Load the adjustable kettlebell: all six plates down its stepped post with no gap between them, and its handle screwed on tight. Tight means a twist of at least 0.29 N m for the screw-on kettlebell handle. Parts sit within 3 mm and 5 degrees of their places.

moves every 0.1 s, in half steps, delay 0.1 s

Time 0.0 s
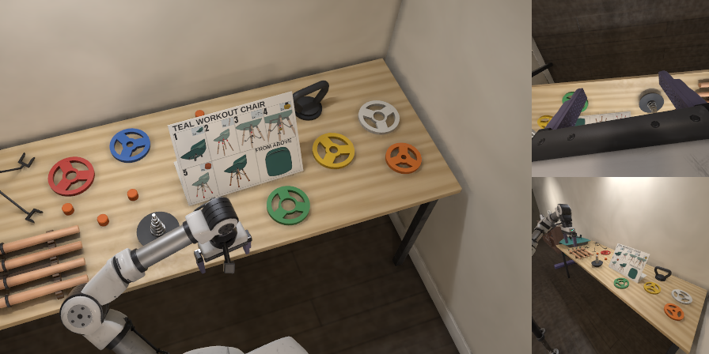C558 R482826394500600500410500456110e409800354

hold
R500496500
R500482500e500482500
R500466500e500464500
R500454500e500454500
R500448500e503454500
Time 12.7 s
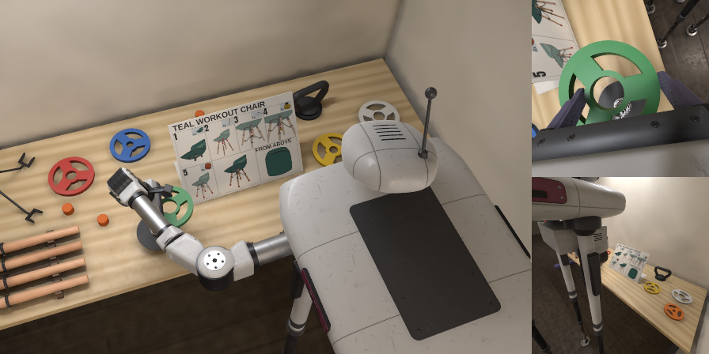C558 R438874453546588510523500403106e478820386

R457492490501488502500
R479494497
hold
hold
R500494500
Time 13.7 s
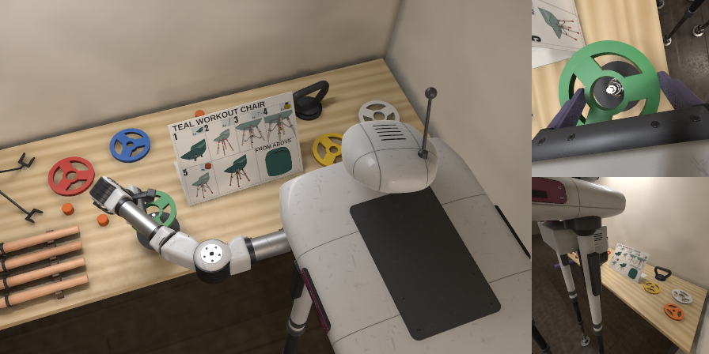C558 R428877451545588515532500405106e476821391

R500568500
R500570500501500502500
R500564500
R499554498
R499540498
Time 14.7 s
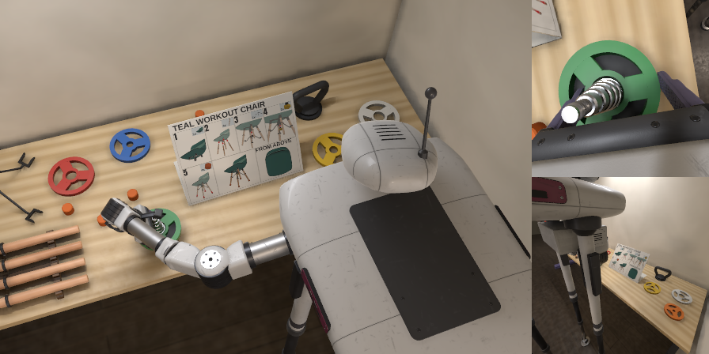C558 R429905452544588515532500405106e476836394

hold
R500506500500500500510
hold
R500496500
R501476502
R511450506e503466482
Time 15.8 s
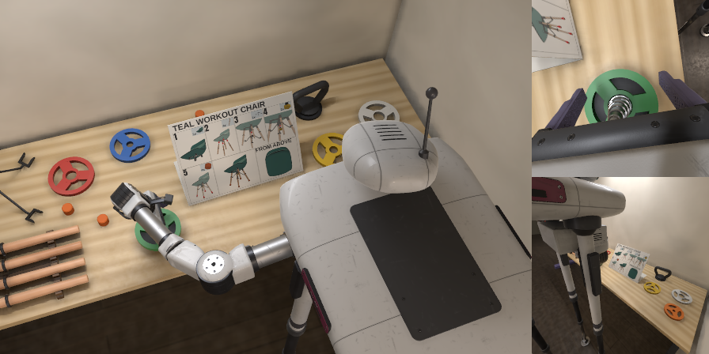C558 R439891458541590515534500406110e478827385

R597484551498496504500
R597482551498494504500
R597482551498494504500
R597482551498496504500
R598482552498496504500
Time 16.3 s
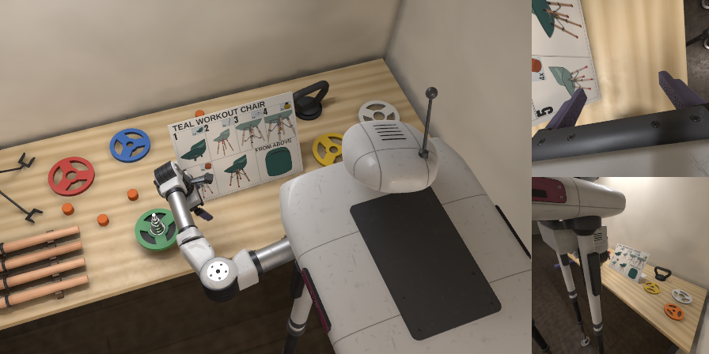C558 R465886471536592514538500408110e481824380

R598482552498496504500
R597482551498496504500
R596482549500494506500
R597482551498494504500
R596482552498496504500
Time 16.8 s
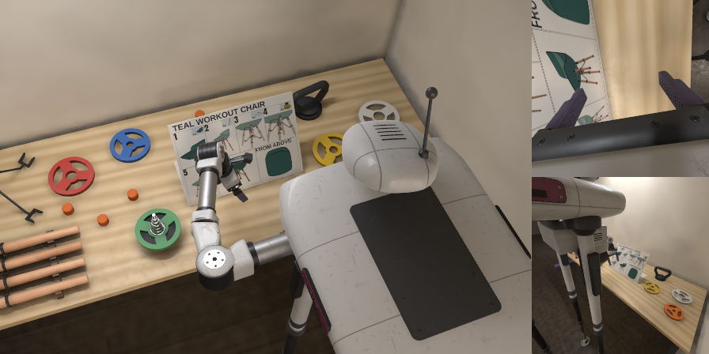C558 R491881485530594514542500409110e478818387

R594484553497496505500
R595488555497496505500
R595492555498496504500
R594494556498496504500
R592496558497494505500
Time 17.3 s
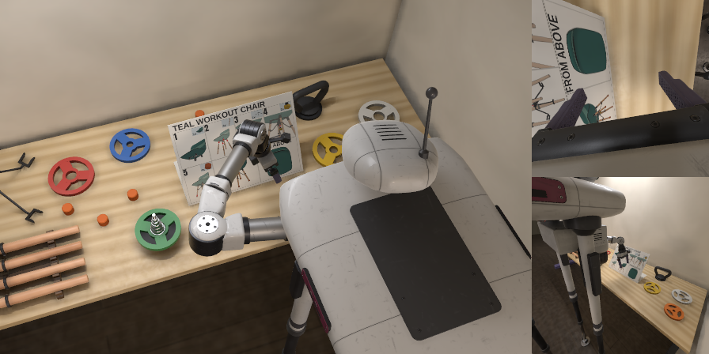C558 R517877500524596512546500411110e472812408

R592500560497494505500
R591504562498496504500
R589506563500496506500
R589508563498496507500
R588512564497494505500
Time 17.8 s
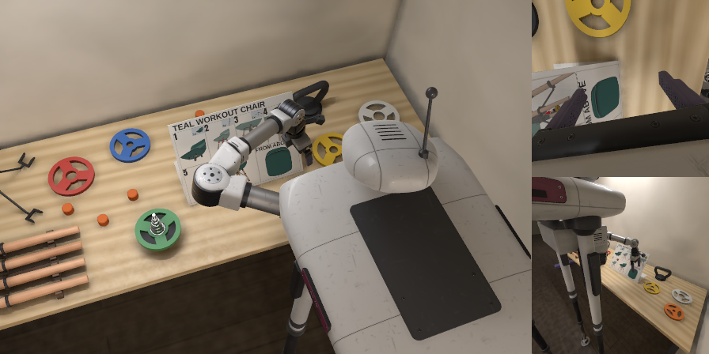C558 R542878516518598510550500414110e474807442

R585516567498494504500
R583518568498496504500
R583520568497496505500
R583520568497496505500
R582522570498496504500
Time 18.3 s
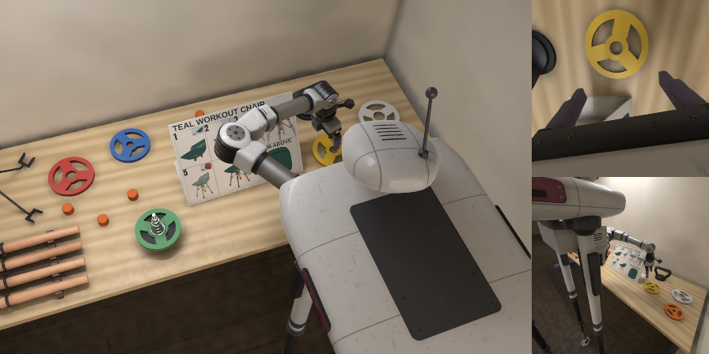C558 R565882535512599507554499416110e489807474

R582520570500496506500
R583520568500494506500
R583520568498494504500
R582520570497496505500
R582522570497496505500
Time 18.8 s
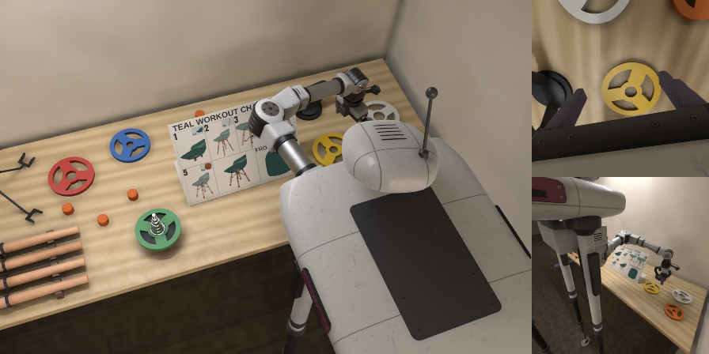C558 R587888554507600505558500419110e512811497

R582522570498496504500
R583520571498496504500
R580518568498496504500
R573518563498496504500
R559516552498496504500
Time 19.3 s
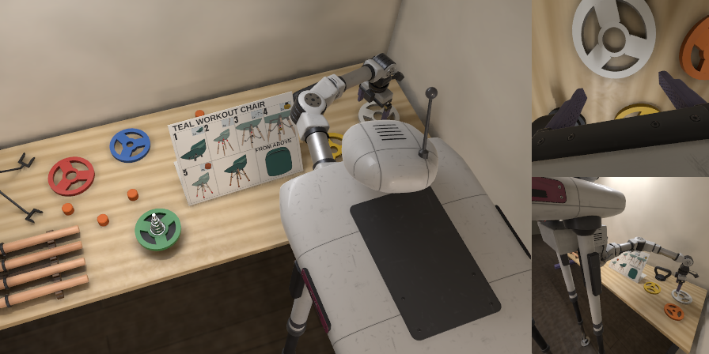C558 R610894572502600501561499421110e544818510

R540510537
R521506521501498502500
R506502510
hold
R498500501
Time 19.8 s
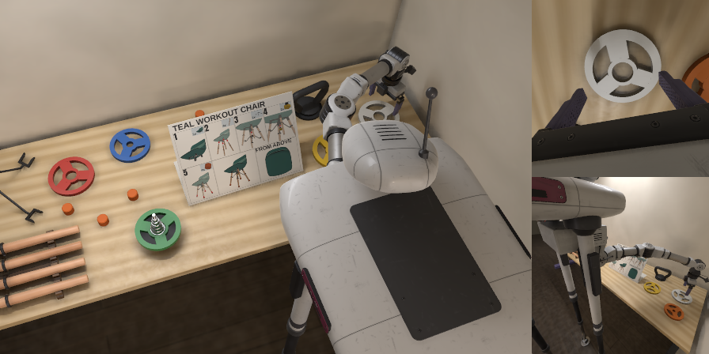C558 R620897580500600499563500423110e563823512

hold
R500508500500500500482
R500520500
R502530499500502500500
R502534499
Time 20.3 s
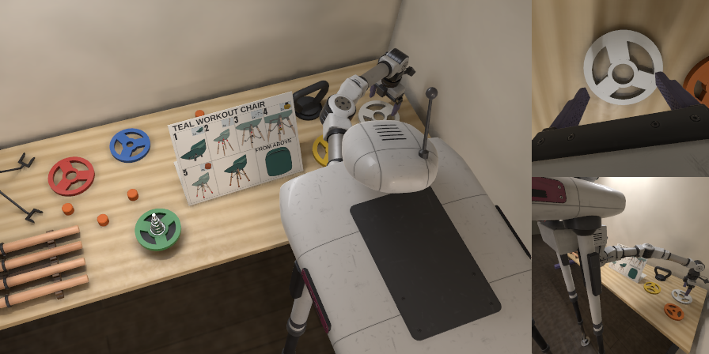C558 R620900580500600500563500423093e563824512

R503536497
R503536497502502499500
R502536499
R500536500
R503536500
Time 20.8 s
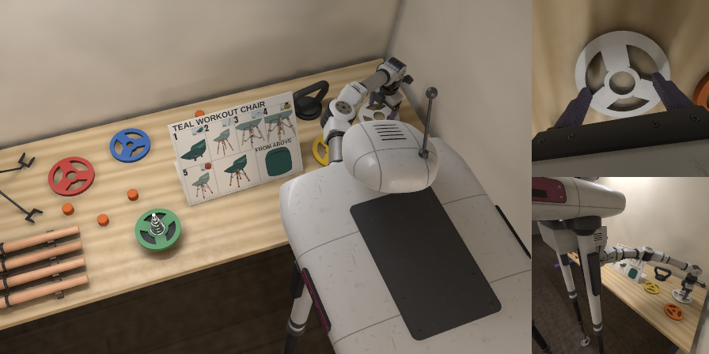C558 R620909580500600500562500422092e564829512

R500530500
R497522500
R495510497
R495502497
R496498498
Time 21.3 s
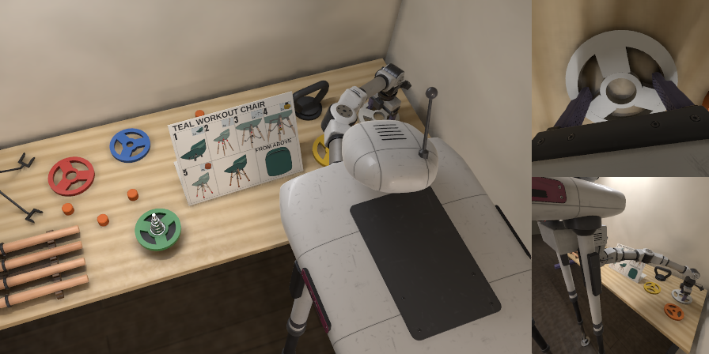C558 R620915580501600500562500422092e565833511

hold
hold
R496498498498500501518
hold
R496500498
hold
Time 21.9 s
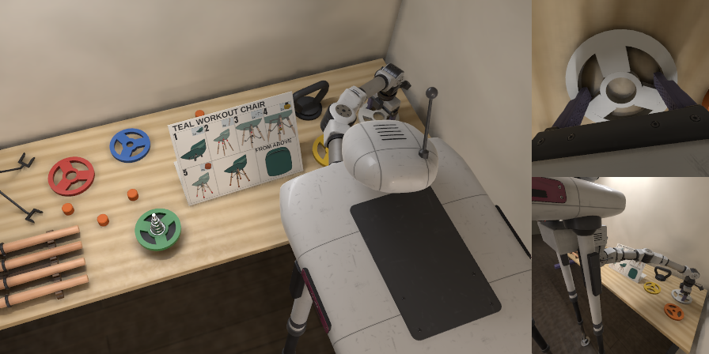C558 R620915579500600500562500422099e565833511

hold
R498498501
R500492500
R500484500500500503500
R500466500
R499446498
R487430488
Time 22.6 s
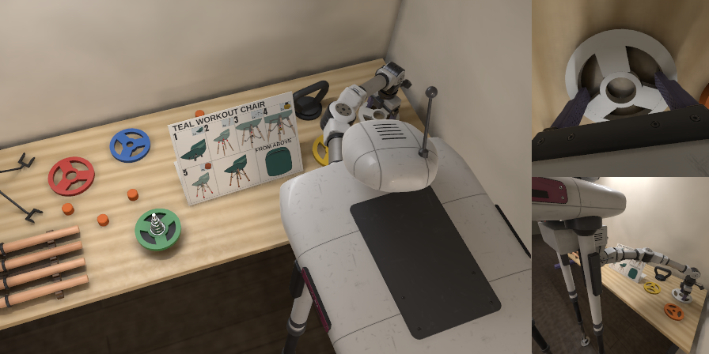C558 R620912579499600500562500422099e564831511

R471424472
R447432454500498500500
R429442437
R423448429497498500500
R424448428497498500500
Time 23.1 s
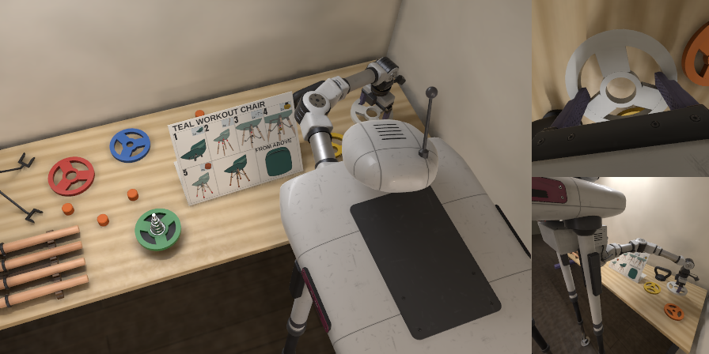C558 R607896568499600500563501422099e544819510

R424448428499496498500
R423448429
R421450431498498501500
R421454431498498501500
R418458430
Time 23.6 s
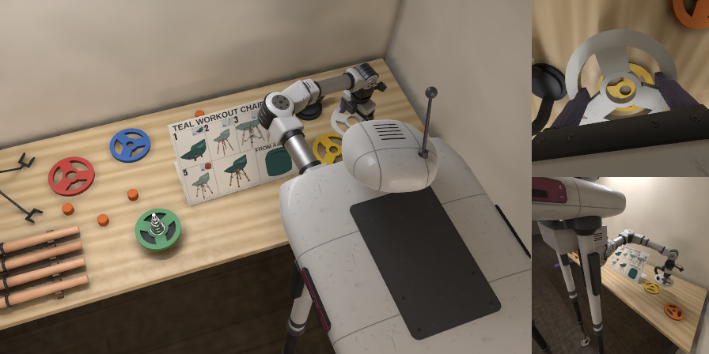C558 R586884550499600500565501424099e517808500

R415460433497498500500e417474432
R414462434497496500500
R412466436
R409470438500498500500
R407474438500498500500
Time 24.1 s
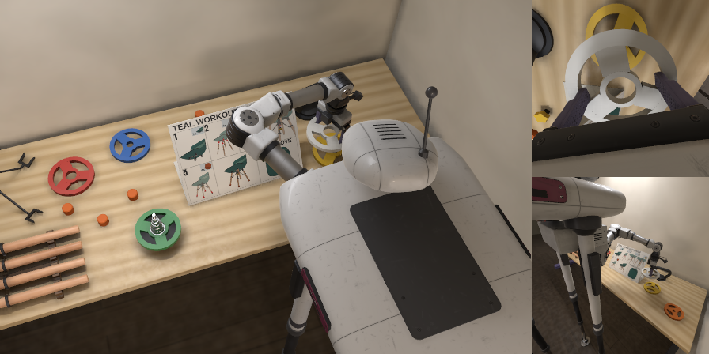C558 R563876532499600500566500425099e495801480

R406478441500496500500
R405482442
R402486445
R400488446498498501500
R402490448498496501500
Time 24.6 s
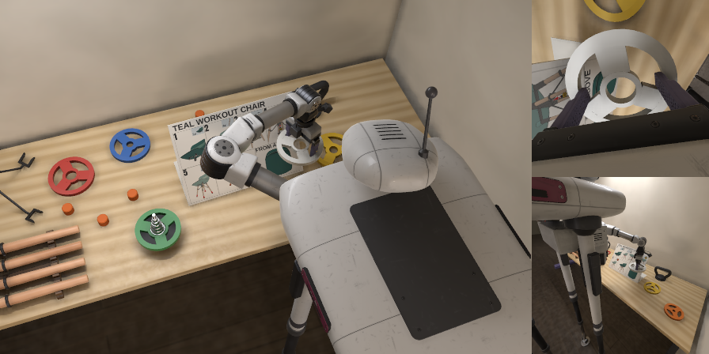C558 R537873516499600500568501426099e479797453

R403492449
R400492449500496500500
R400492449e489508396
R402492448
R402492448498498501500
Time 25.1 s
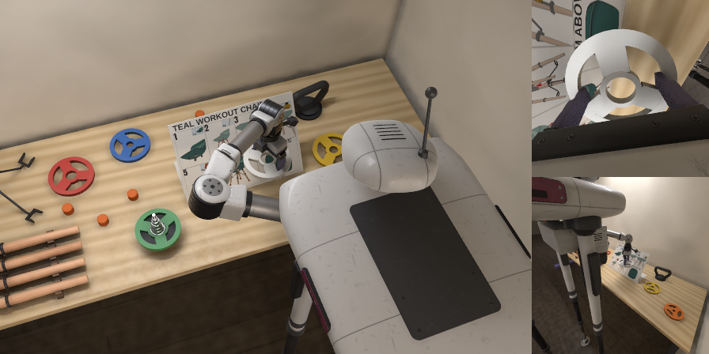C558 R510873502500600500570501428099e473798424

R400492449498496501500
R400492449500496500500
R402492448500496500500
R402490448
R400490449
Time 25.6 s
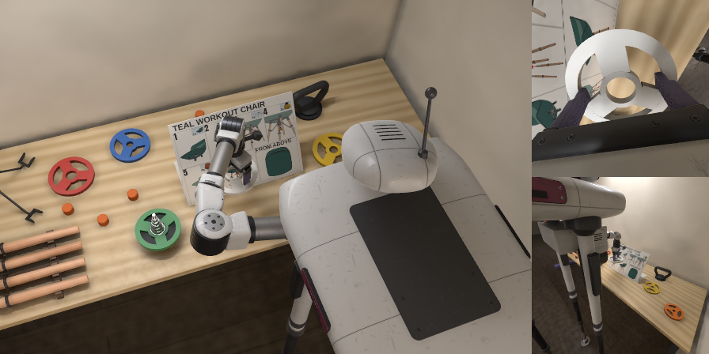C558 R484873488500600500571500430099e475800401

R400492449498496501500
R402492448
R403490449500496503500
R401490450
R400490449
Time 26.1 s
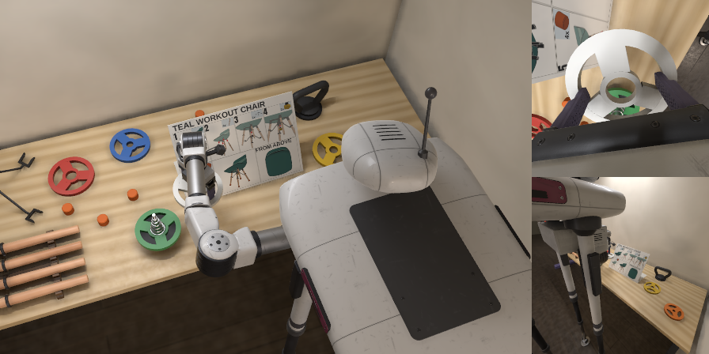C558 R457872474500600500573500432099e479802388

R402492448500496500500
R406490449
R417490456
R430490465500498503500
R451490477
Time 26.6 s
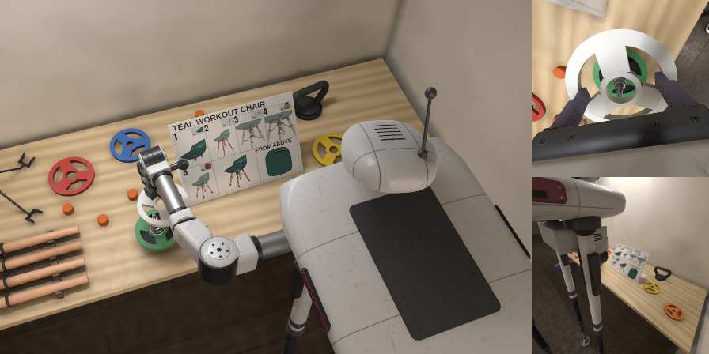C558 R432872461500600500574500433099e480805384

R468490485
R486490493
hold
hold
R500492500
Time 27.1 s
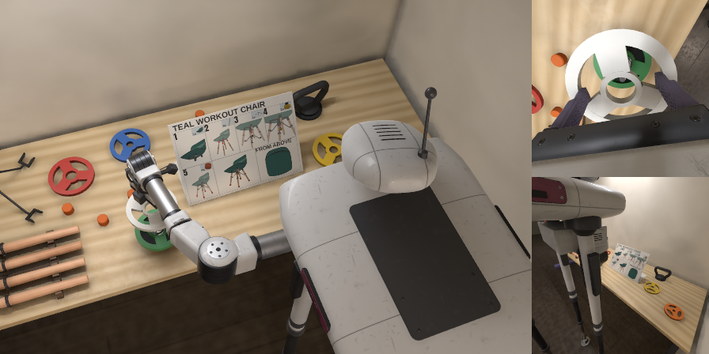C558 R426872458500600500575500433099e480806385

R500492500
R500496500
R503510500498500501500
R503530497497500503500
R503552497
R503566497
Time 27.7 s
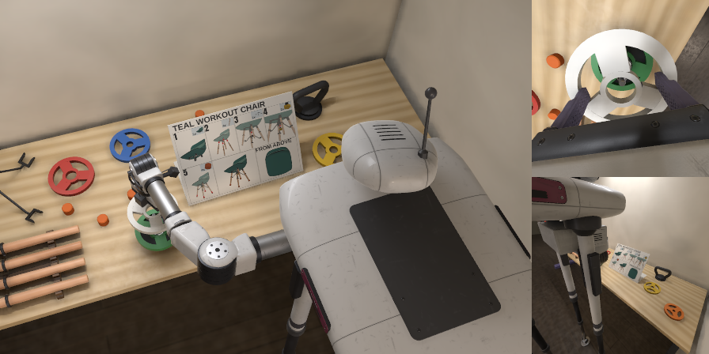C558 R426878458499600499575500433099e479808385

R502572499
R502568499
R502552499
R500536500
R500524500
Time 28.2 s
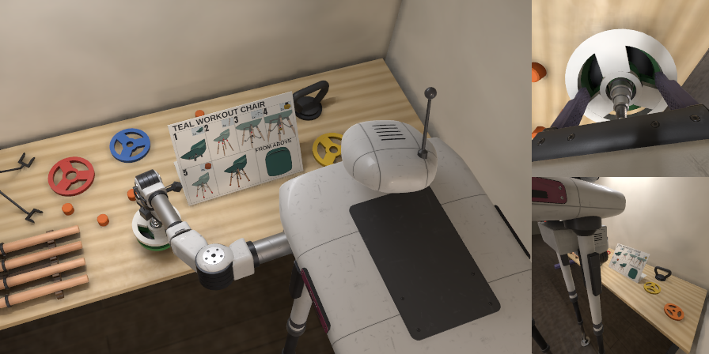C558 R426897457499600499575500433099e478817386

R502518499
R502506499
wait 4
R503494500500500500496
hold
R501494502500500500496
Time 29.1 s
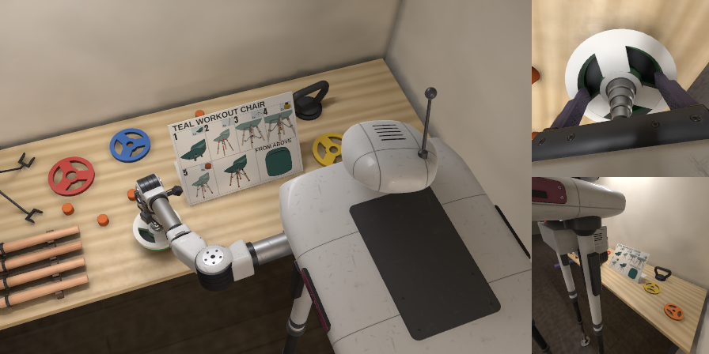C558 R426902457498600499575501433099e478820386

hold
hold
R503488500
R505468503
R506442513500498497500
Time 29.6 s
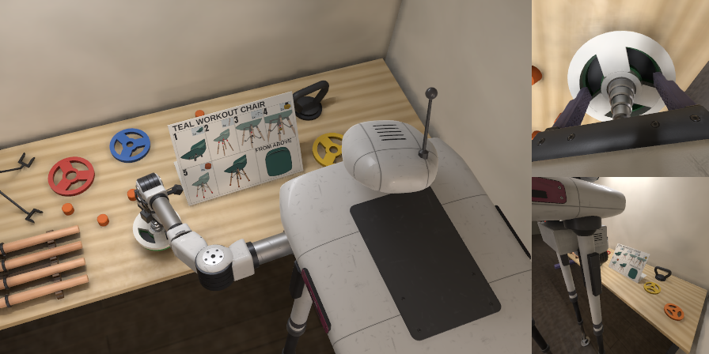C558 R426900458498600499575501433095e478819386

R507422526502498496500
R509420550503496497500
R515432575502492499500
R517444586500492500500
R515452582500492500500
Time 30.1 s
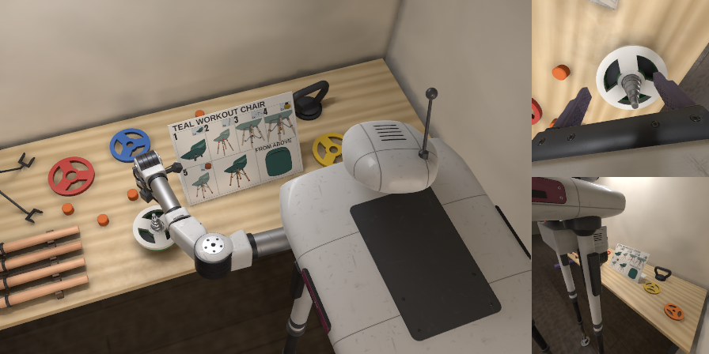C558 R429881468500600500577500436095e476810392

R511462565500494500500
R508474543500496500500
R505486524
R502494509
hold
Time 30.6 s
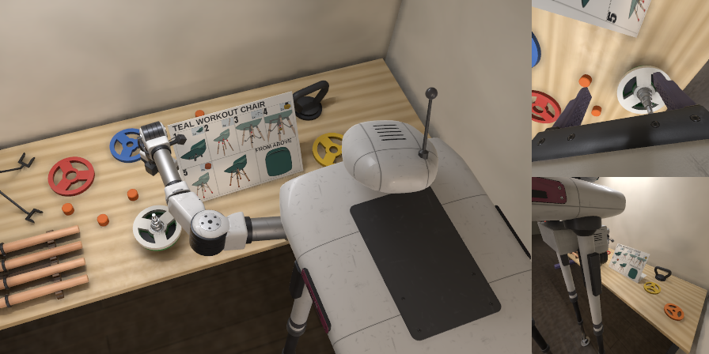C558 R431873483500600500580500440095e474806404

hold
R500500500
B500501500
B500504500
B500509500
B500513500
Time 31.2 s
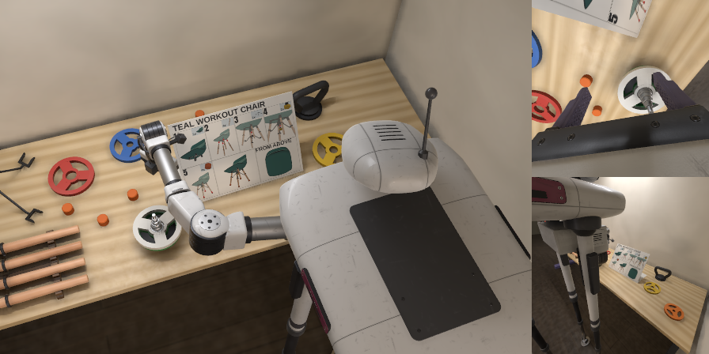C558 R431872483500600500580500440095e473806403

B500517500
B500520500
B500523500
B500527500
B501530499
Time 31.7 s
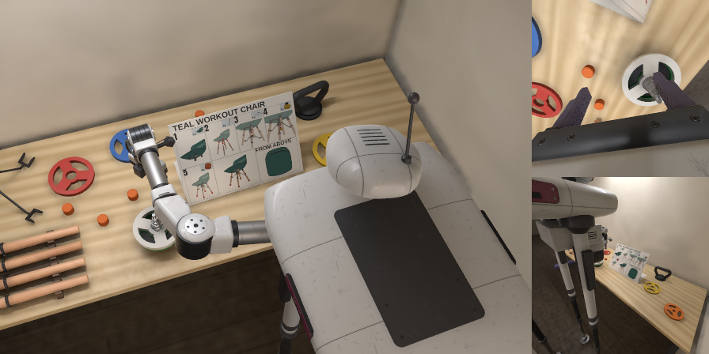C558 R422872480500600500580500440095e464806400

B501533499
B500535500
B500538500
B500540500
B501541500
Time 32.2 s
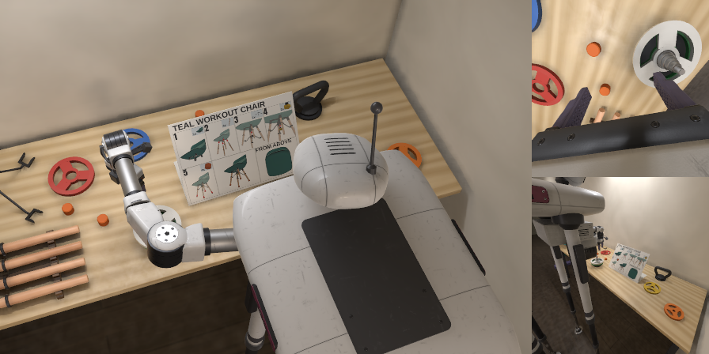C558 R405872474500600500580500440095e447806395

B501542500
B500543499
B500544499
B500545500
B501545500
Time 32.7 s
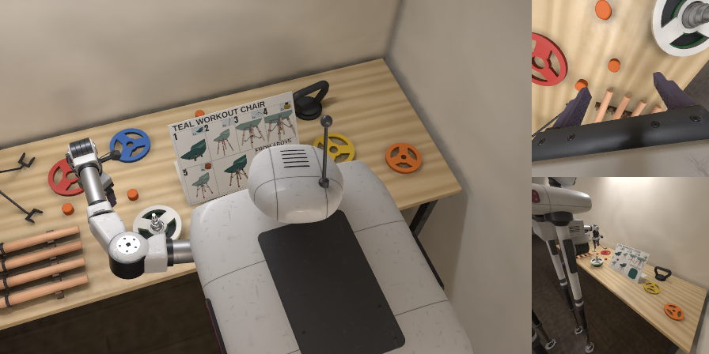C558 R383872467500600500580500440095e425806387

B501544500
B500542499
B500541499
B500540500
B501538500
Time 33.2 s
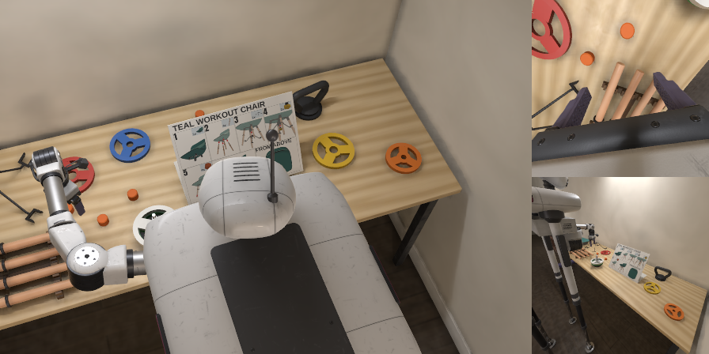C558 R361872460500600500580500439095e402806380

B501536500
B500534500
B500531500
B500527499
B500524499
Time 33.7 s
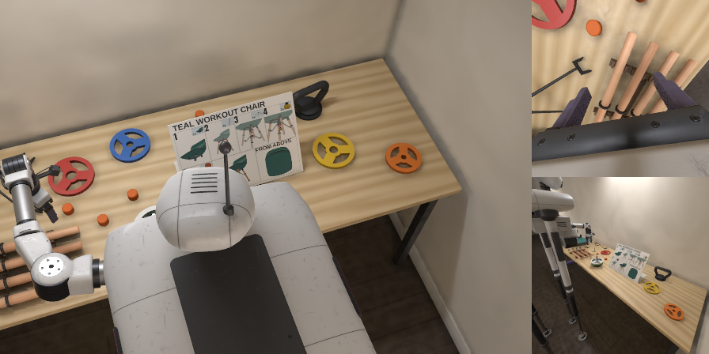C558 R342872454500600500580500440095e384806374

B500520500
B500517500
B500513500
B500509500
B500505500
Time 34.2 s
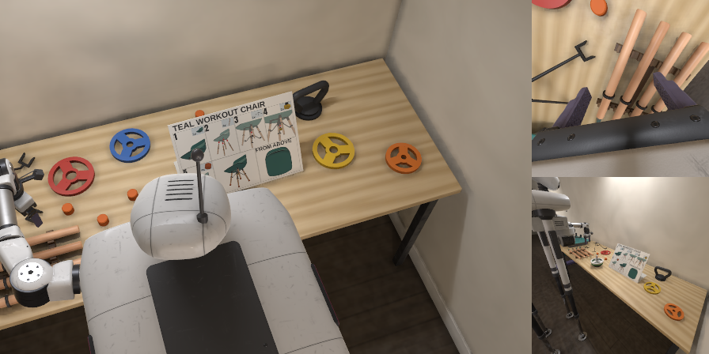C558 R333872451500600500580500439095e374806371

hold
hold
R503508516500498500500
R506516532
R510528552500496500500
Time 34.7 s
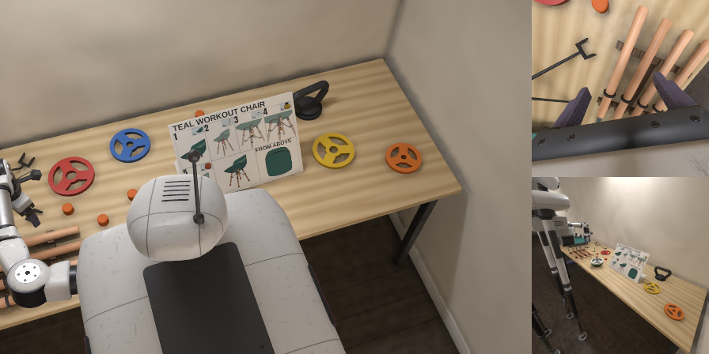C558 R332873452500600500580500440095e373807371

R514534568500494500500
R516540579500494500500
R514544583501492502500
R517544586501492502500
R517544586500492500500
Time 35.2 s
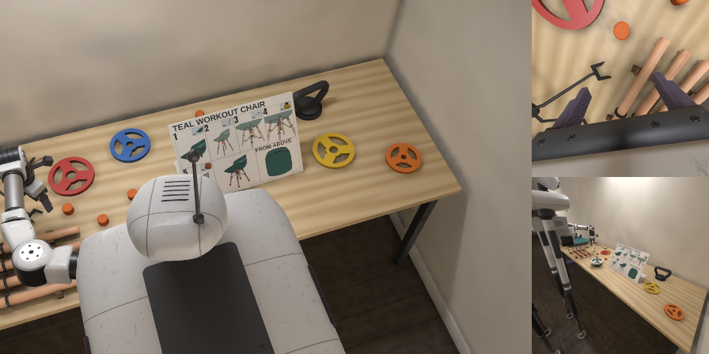C558 R335883470500600500583500444095e371812388

R517544586500492500500
R517544586501492502500
R517544586501492502500
R515542585501492502500
R514538578501494502500
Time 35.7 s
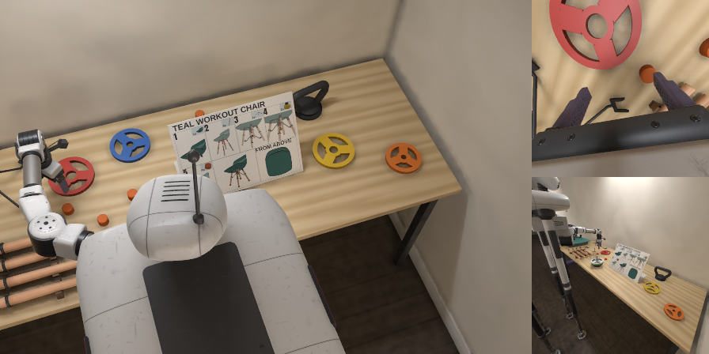C558 R339895493500600499587499451095e373820411

R514532568501496502500
R509524550501496502500
R506516532
R502508514
hold
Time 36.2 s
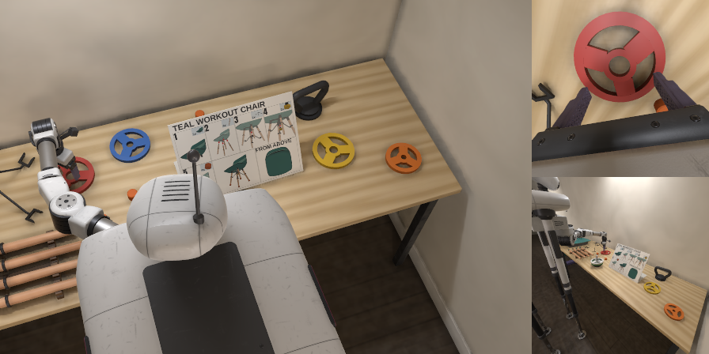C558 R343903509500600500589500455095e380827429

hold
hold
R503510503
R505522503
R505532503
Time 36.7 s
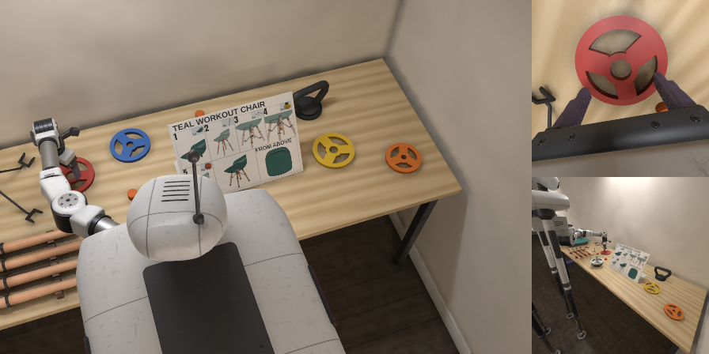C558 R343905510500600500589500455095e380827429

R505534503
R504534502
R500532500
R500530500
R501524502
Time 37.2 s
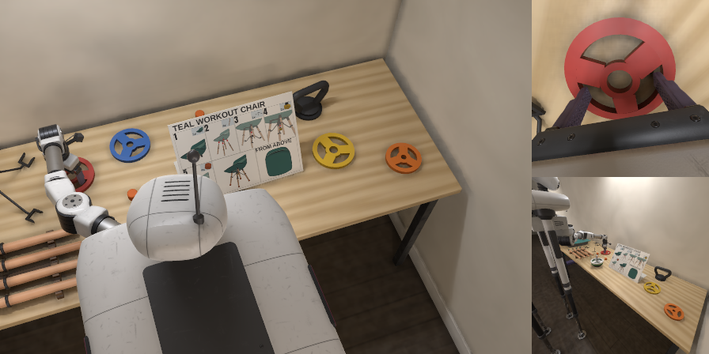C558 R344914510500600500589500455095e382832431

R501512504
R502504506502500499500
hold
hold
R501502504500500500515
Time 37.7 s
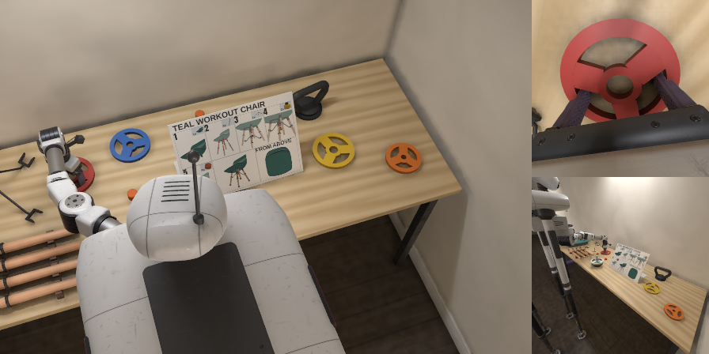C558 R344916511500600500589500455095e383834432

R502502506
hold
hold
hold
R501498502
R500486500
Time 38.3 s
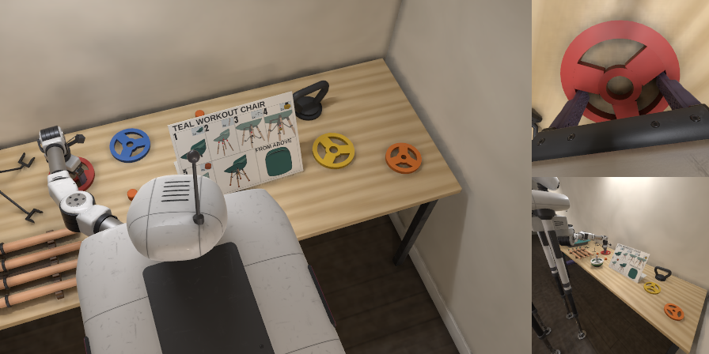C558 R344916511500600500589500455102e383834433

R502470499
R505440496
R513418491
R537422476
R561438458
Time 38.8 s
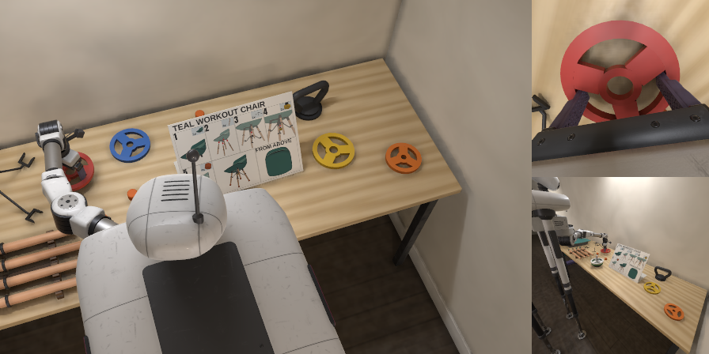C558 R347905510500600500589500455102e380829429

R575446446500502500500
R579448445
R580450446500504497500
R580452446
R580452446
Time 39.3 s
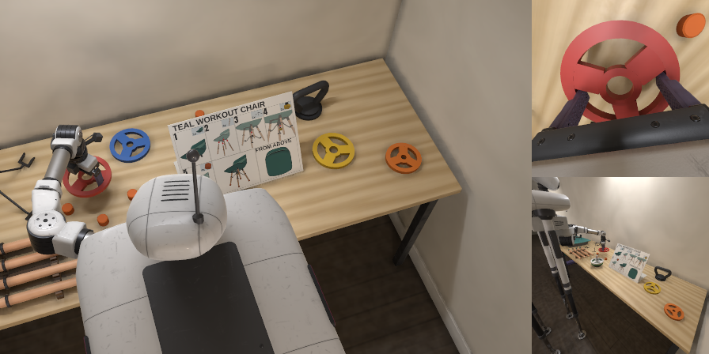C558 R367893496500600500588500453102e373817409

R580450446499502498500
R580452446
R580454446500504500500
R582458445
R583462444500502497500
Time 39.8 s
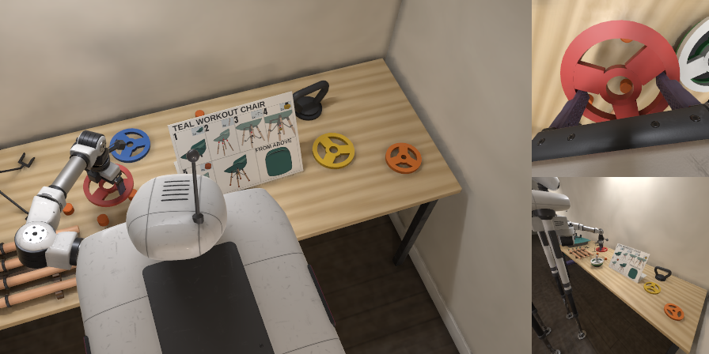C558 R388882481499600500587501451102e371807395

R585466445500502497500e502480466
R586470444e504482470
R586474444500504500500
R586478444
R580482449
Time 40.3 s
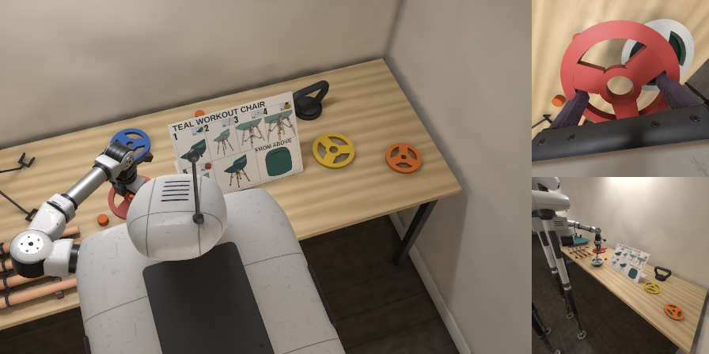C558 R411876466499600500586501449102e372801386

R571486454500502497500
R552490465
R534492478
R516492491
R506492498
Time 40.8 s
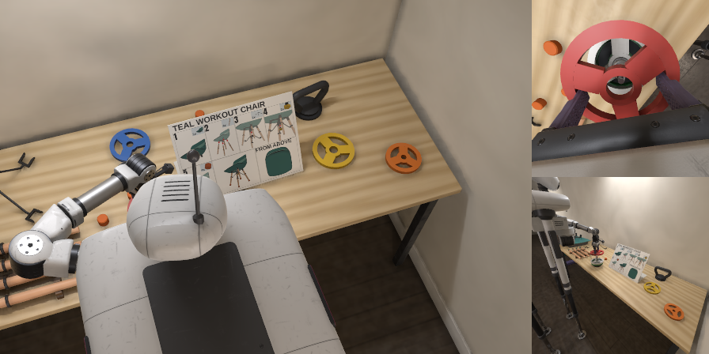C558 R425875457500600500586500448101e373798385

R500492500500502500500
R500492500
hold
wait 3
R496506495
R491524492
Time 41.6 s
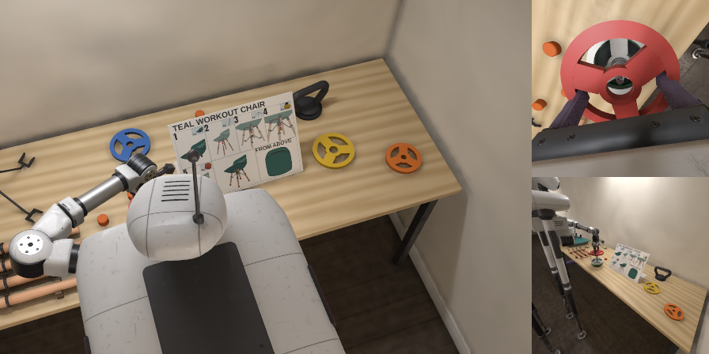C558 R426875457500600500585500448101e373798385

R492544494
R497556497
R500560500
R500554500
R502540499
